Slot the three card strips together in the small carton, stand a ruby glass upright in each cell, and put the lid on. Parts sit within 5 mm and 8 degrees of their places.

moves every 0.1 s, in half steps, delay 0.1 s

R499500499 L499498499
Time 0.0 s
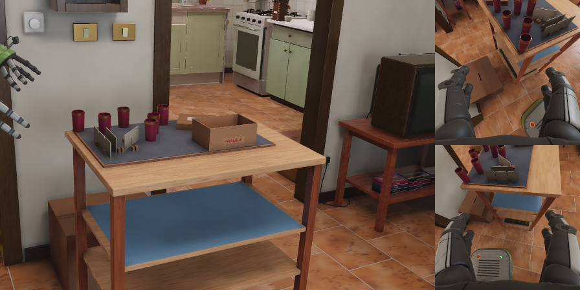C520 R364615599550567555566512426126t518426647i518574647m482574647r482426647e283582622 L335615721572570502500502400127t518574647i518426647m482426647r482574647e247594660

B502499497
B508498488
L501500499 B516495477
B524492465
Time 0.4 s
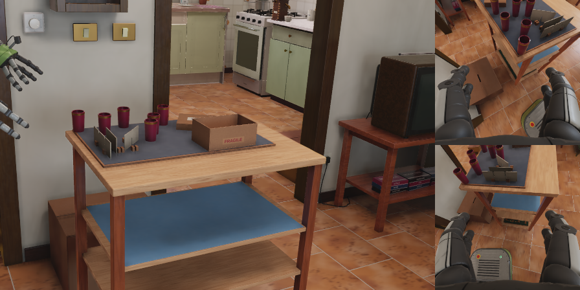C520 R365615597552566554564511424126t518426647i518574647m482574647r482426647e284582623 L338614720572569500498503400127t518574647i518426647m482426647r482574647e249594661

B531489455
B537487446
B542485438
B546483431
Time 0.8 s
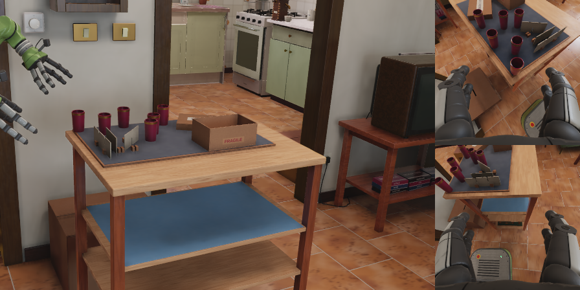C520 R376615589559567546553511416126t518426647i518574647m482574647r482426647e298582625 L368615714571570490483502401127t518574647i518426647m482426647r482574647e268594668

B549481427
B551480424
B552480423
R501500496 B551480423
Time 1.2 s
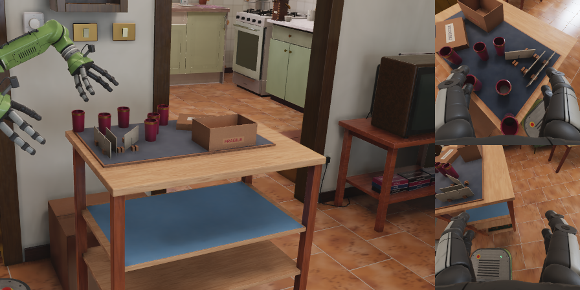C520 R391615571567567532533511406126t518426647i518574647m482574647r482426647e322582624 L411615695567570474462502408127t518574647i518426647m482426647r482574647e302594672

B550481426
B547482430
B543484436
B537486444
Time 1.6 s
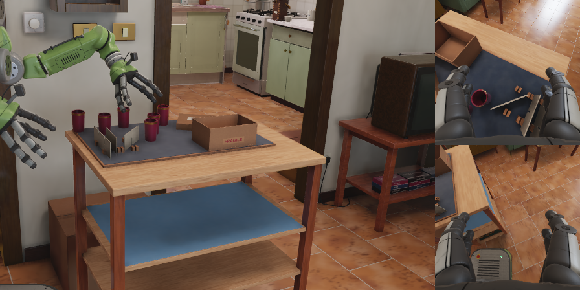C520 R401615551573567516511512401126t518426647i518574647m482574647r482426647e346582618 L448615667559570460442502418127t518574647i518426647m482426647r482574647e337594670

B531489453
B525492463
B518494474
B511497485
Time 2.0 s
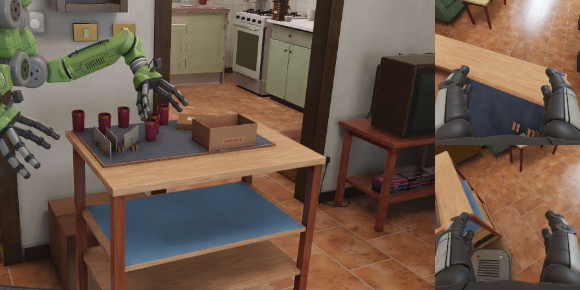C520 R405615538574567506498512401126t518426647i518574647m482574647r482426647e360582611 L467615646553570453432502427127t518574647i518426647m482426647r482574647e359594663

hold
hold
hold
hold
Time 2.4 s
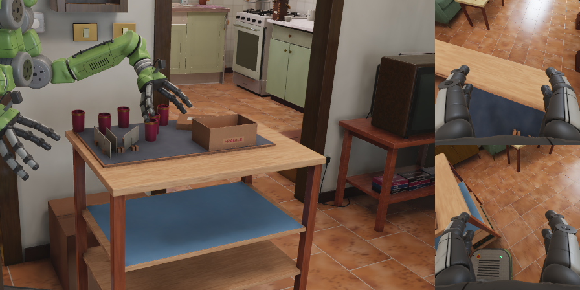C520 R405615537574567505496512401126t518426647i518574647m482574647r482426647e363582610 L469615644553570452431502428127t518574647i518426647m482426647r482574647e363594662

hold
hold
hold
hold
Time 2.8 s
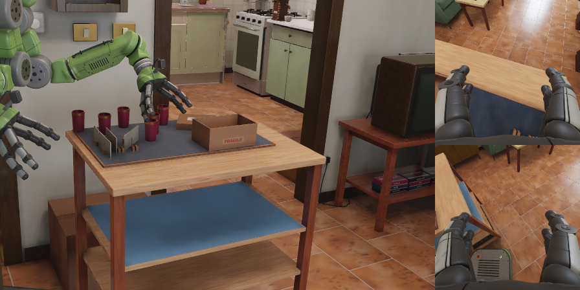C520 R405615537574567505496512401126t518426647i518574647m482574647r482426647e362582610 L469615644553570452431502428127t518574647i518426647m482426647r482574647e363594662

hold
hold
hold
Re499514499 Le500498500
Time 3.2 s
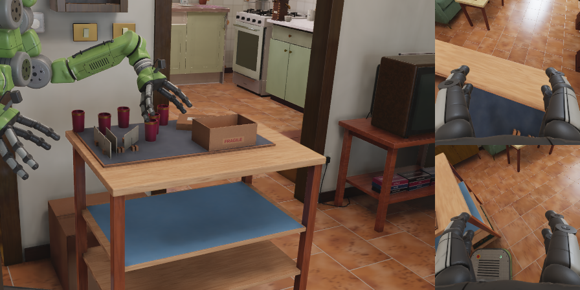C520 R405615537574567505496512401126t518426647i518574647m482574647r482426647e363582610 L469615644553570451431502428127t518574647i518426647m482426647r482574647e363594662

hold
hold
hold
hold
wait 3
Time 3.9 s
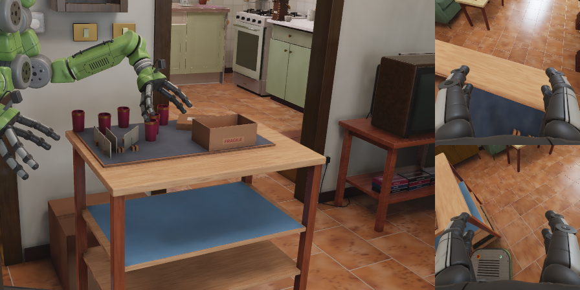C520 R405615537574567505496512401126t518426647i518574647m482574647r482426647e362583609 L469615644553570451431502428127t518574647i518426647m482426647r482574647e363594662

Re501512499 Le500498500
hold
hold
hold
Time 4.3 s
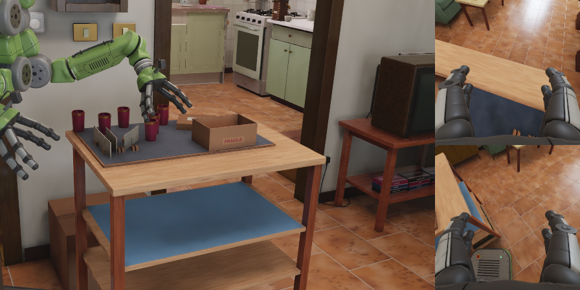C520 R405615537574567505496512401126t518426647i518574647m482574647r482426647e363585609 L469615644553570452431502428127t518574647i518426647m482426647r482574647e363593662

hold
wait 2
R504504499503496508500t500504500i500496500m500496500r500504500 L486500500504502504500t500495500i500505500m500505500r500495500
R513508498506492520500t500510500i500490500m500490500r500510500 L470500502510504510500t500490500i500510500m500510500r500490500
R523508497508490527500t500512500i500489500m500489500r500511500 L449498504517508514500t500488500i500512500m500512500r500488500
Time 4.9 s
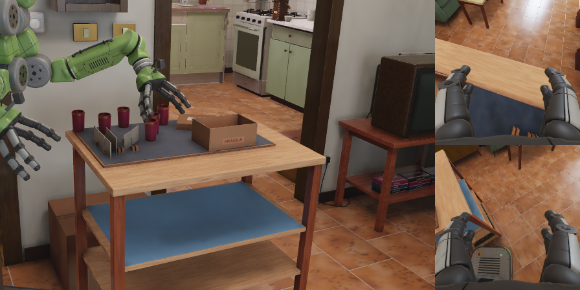C520 R406616537571570507497513401126t518429647i518571647m482571647r482429647e360585608 L467615645550572453430502429126t518571647i518429647m482429647r482571647e363593662

R534504497506490531500t500510500i500489500m500489500r500511500 L434498505523512519500t500490500i500511500m500511500r500489500
R558492500499494533500t500507500i500489500m500489500r500511500 L427500507527512521500t500493500i500511500m500511500r500489500
R579480507492496528500t500505500i500489500m500489500r500511500 L424502507529512522500t500495500i500511500m500511500r500489500
R591466521488498519500t500505500i500489500m500489500r500511500 L424502507530512523500t500495500i500511500m500511500r500489500
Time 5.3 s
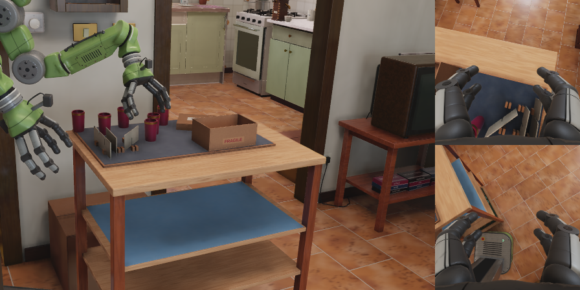C520 R415616537552585512500514401098t518442647i518556647m482556647r482444647e344590592 L452616646537585463424505435099t518558647i518444647m482444647r482556647e359591662

R594456535486500509500t500506500i500489500m500489500r500511500 L422504508532514522500t500494500i500511500m500511500r500489500
R589450549487502499500t500507500i500489500m500489500r500511500 L422504508532514522500t500493500i500511500m500511500r500489500
R580446558490502493500t500508500i500489500m500489500r500511500e539508446 L421504507532512522500t500492500i500511500m500511500r500489500
R569446567496502490500t500509500i500489500m500489500r500511500e546508458 L422502508531512519500t500491500i500512500m500512500r500488500
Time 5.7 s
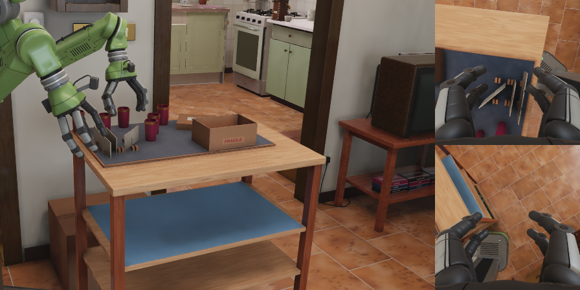C520 R435607544547588503498504400078t518449647i518543647m482543647r482457647e346593571 L435617648519596482417506444078t518550647i518457647m482457647r482543647e352586663

R562444571498502487500t500509500i500488500m500488500r500512500e546502469 L425502508530512518500t500491500i500512500m500512500r500488500
R555444575498500484500t500509500i500488500m500488500r500512500e543498481 L441502507524508512500t500491500i500512500m500512500r500488500e476488522
R548444580501500484500t500509500i500487500m500487500r500513500 L460502504517506508500t500490500i500513500m500513500r500487500
R538444581504500484500t500512499i500487499m500487499r500513499 L480502503t500488500i500513500m500513500r500487500
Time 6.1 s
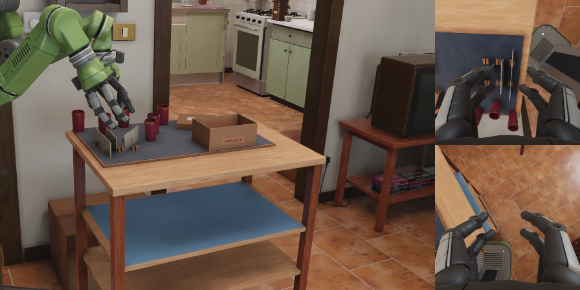C520 R449595560555583500497502400053t518461647i518529647m482529647r482471647e356593564 L420617650509600501413508451052t518539647i518471647m482471647r482529647e346582667

R531446577504500484500t500512499i500487499m500487499r500513499 L493502502503500503500t500488500i500513500m500513500r500487500
R521460559504500487500t500513500i500494500m500494500r500506500 Lt500487500i500506500m500506500r500494500
R512474537504500493500t500512500i500495500m500495500r500505500 Lt500487500i500506500m500506500r500494500
R506486517t500512500i500496500m500496500r500504500 Lt500487500
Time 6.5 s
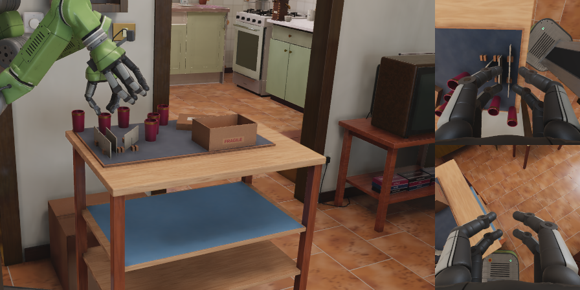C520 R456584575563578501497504400025t518476647i518517647m482517647r482483647e364592565 L419618651507600504413508452024t518523647i518484647m482483647r482517647e345581668

Rt500502499i500495498m500495498r500505498 Lt500495497i500512496m500512496r500488496
R497500500t500508497i500483494m500483494r500517494 Lt500498499i500502499m500502499r500498499
Rt500504500i500499500m500499500r500501500 Lt500498500i500499500m500499500r500501500
Rt500506498i500495498m500495498r500505498
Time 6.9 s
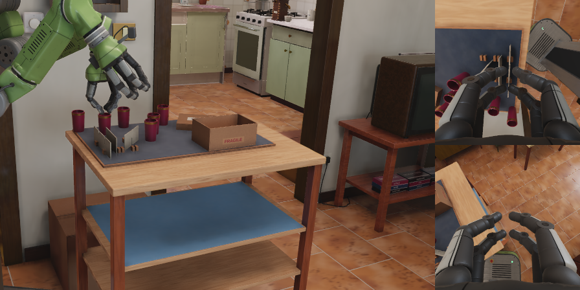C520 R456583576563577502497505400005t518486645i518507644m482507644r482493644e366591565 L419618651507600504413508452009t518515646i518490645m482490645r482510645e345581668

Rt500497502i500507503m500506503r500494503
Rt500499501
Rt500499502m500505502r500495502
hold
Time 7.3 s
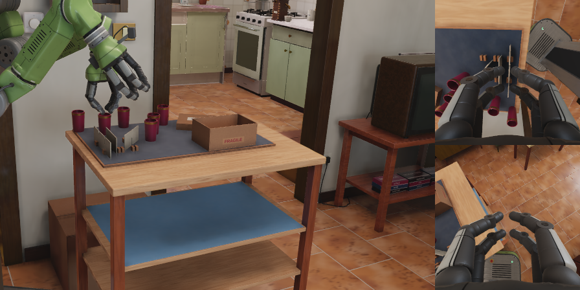C520 R456583576563577502497505400009t518486646i518512646m482512646r482488646e365592565 L419618651507600504413508452010t518513646i518487646m482487646r482513646e345581668

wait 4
L497498500
hold
hold
L499500499
hold
hold
L497510500
L497522500
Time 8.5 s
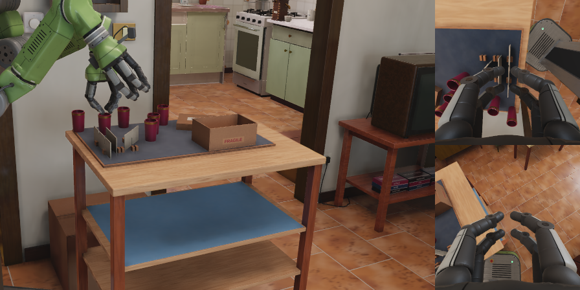C520 R456583576563577502497505400010t518487647i518513646m482513646r482487646e365592565 L419618651507600504413508452010t518513646i518487646m482487646r482513646e345581668

L496536499
L497550500500502500500
L497554500
L497548500
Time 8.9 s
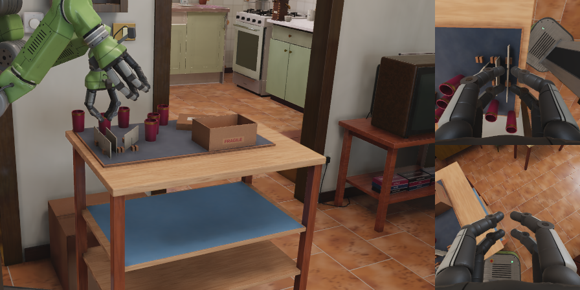C520 R456583576563577502497505400010t518487647i518513646m482513646r482487646e365592565 L418625651507600504412508453010t518513646i518487646m482487646r482513646e343585669

L499538499
L500528500
L500516500
L497508500
